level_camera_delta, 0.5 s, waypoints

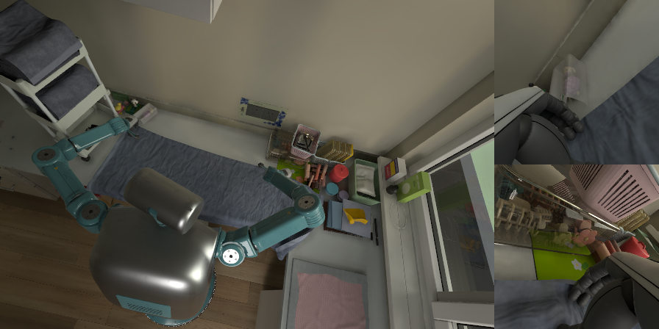R 348 1149 531, 5 100 2, 87 -5 48, 33, tips 14 22 123, 21 68 124, 4 72 124. L -445 1151 768, -16 98 6, -15 3 -99, 41, tips 14 -18 124, 21 -74 125, 4 -75 125. Camera 1928, 13 88 46, 99 -15 0

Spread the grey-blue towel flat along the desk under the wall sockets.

R503503506500500499499t502501501i500501501m500499500 L501504507500500500498t502497500i501498500m500499500
